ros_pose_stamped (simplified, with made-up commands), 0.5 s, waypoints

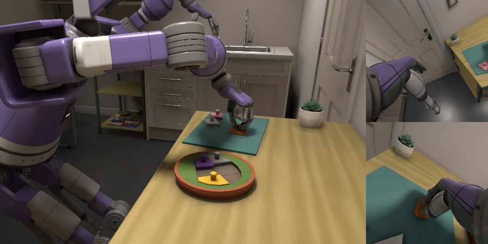R 558 91 34, 0 0 -100, 93 -38 0, 5, tips 15 35 124, 24 54 126, 6 56 125, -10 40 65. L 426 499 278, 0 0 -100, -100 0 0, 96, tips 15 12 123, 21 -106 124, 4 -106 125, -13 -107 122. Base. Camera 441 -824 381, -7 93 -35, 100 7 1
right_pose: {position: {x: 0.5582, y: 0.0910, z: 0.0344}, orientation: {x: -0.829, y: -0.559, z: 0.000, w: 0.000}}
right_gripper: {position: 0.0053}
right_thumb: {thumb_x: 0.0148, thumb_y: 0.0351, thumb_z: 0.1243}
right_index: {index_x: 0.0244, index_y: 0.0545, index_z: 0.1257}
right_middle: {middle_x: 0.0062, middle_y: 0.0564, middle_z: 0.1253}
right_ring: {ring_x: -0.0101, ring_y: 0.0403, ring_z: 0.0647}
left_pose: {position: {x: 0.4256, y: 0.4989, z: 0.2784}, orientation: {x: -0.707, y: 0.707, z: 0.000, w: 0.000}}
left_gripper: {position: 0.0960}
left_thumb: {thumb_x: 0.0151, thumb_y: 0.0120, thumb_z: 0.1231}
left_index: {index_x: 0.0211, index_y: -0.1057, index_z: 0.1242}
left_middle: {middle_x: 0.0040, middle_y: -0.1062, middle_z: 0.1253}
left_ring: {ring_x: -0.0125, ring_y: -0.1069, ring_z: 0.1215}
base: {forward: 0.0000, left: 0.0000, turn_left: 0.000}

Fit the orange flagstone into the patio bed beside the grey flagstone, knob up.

right_pose: {position: {x: 0.5555, y: 0.0789, z: 0.0813}, orientation: {x: -0.820, y: -0.573, z: 0.000, w: 0.000}}
right_gripper: {position: 0.0000}
right_thumb: {thumb_x: 0.0156, thumb_y: 0.0402, thumb_z: 0.1232}
right_index: {index_x: 0.0235, index_y: 0.0508, index_z: 0.1246}
right_middle: {middle_x: 0.0061, middle_y: 0.0555, middle_z: 0.1248}
right_ring: {ring_x: -0.0101, ring_y: 0.0402, ring_z: 0.0634}
left_pose: {position: {x: 0.4254, y: 0.4986, z: 0.2780}, orientation: {x: -0.707, y: 0.707, z: 0.000, w: 0.000}}
